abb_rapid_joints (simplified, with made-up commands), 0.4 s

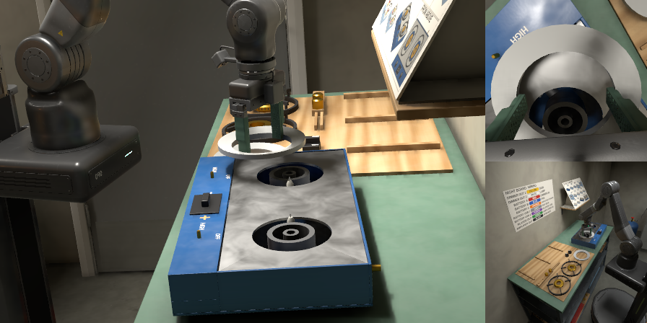R joints 3 40 89 0 51 14, 539 -88 949, -1 1 -100, 29 96 0, 91. Torso joints 499. Base. Camera 1037 -1394 1416, -36 87 -34, 93 35 -8
MoveAbsJ [2.8,40.0,89.4,0.4,51.1,13.6], v10, fine, tool0;
g_MoveTo 91.5;
Set_torso [499.4];
Set_base [0.0,0.0,0.0];

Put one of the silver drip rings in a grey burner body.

MoveAbsJ [12.2,46.7,76.1,0.0,57.6,4.6], v300, fine, tool0;
g_MoveTo 110.0;
Set_base [0.1,-0.1,0.0];
